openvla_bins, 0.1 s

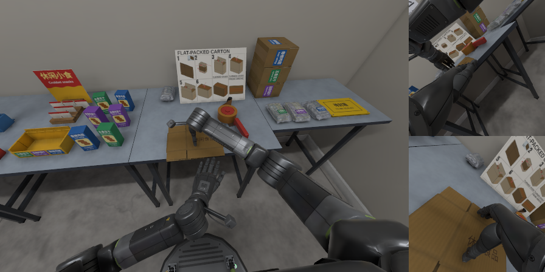R -51 -9 746, -1 65 76, -12 -76 64, 96, tips 15 -14 122, 21 106 124, 4 104 125, -13 107 122, -28 104 102. L 25 202 606, 9 38 92, -25 90 -34, 28, tips 55 -104 74, 27 -141 100, 5 -153 102, -17 -143 101, -39 -121 88. Base. Head -6 46. Camera 1373, 0 -67 -75

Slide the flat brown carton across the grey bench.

127 128 128 127 128 128 255 128 128 128 128 128 128 128 128 128 128 128 128 128 128 128 127 128 128 127 128 128 75 128 128 128 128 128 128 128 128 128 128 128 128 128 128 128 129 128 128 128 128
